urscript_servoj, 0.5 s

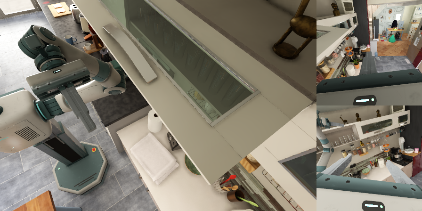R joints 75 58 -25 111 -62 57 15, 560 -210 1640, 39 92 -8, 83 -39 -41, 128. L joints 135 46 -58 91 -112 104 43, 567 366 1874, 95 7 -31, 10 -99 7, 0. Torso joints 916. Camera 788 386 2239, -42 35 -83, 55 83 7
servoj([1.3019, 1.0058, -0.4292, 1.9327, -1.0861, 0.9983, 0.2604]) # right
rq_move(0) # right
servoj([2.3554, 0.7978, -1.0101, 1.5799, -1.9581, 1.8110, 0.7424]) # left
rq_move(255) # left
set_torso([0.916])

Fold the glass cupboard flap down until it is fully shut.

servoj([1.3035, 1.0049, -0.4299, 1.9311, -1.0862, 0.9995, 0.2605]) # right
servoj([2.5146, 0.6600, -1.3029, 1.2804, -2.1923, 1.8823, 0.7553]) # left
